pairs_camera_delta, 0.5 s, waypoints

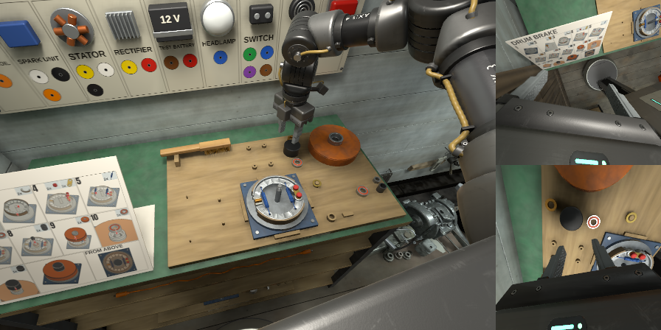R 123 -95 729, 0 64 77, 60 61 -51, 50. L -426 -9 181, 9 47 88, 96 18 -20, 110. Base. Head -18 50. Camera 630, 0 -64 -77

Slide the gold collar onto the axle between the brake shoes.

R: position x=+32 y=-43 z=+79 rotation rx=+0.1 ry=-6.8 rz=-8.0 grip=-6 | L: position x=+0 y=+0 z=+0
